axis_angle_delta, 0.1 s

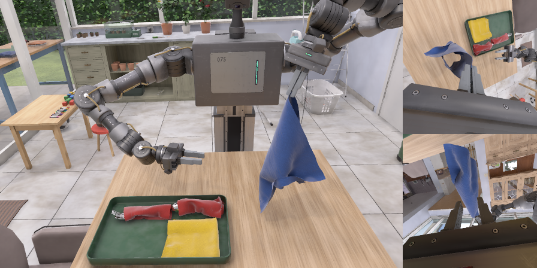R 426 -143 200, 18 98 0, -98 18 -1, 31. L 491 133 466, 16 -38 -91, -45 -85 27, 2. Base. Camera 1267 -65 756, -88 -7 -48, -6 100 -4

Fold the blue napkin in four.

right position: 0.0 0.0 0.0
left position: -1.0 -0.6 2.5; rotation: -0.27 -0.36 -0.89 3.4; gripper: 0.3
base: 0.0 0.0 0.0
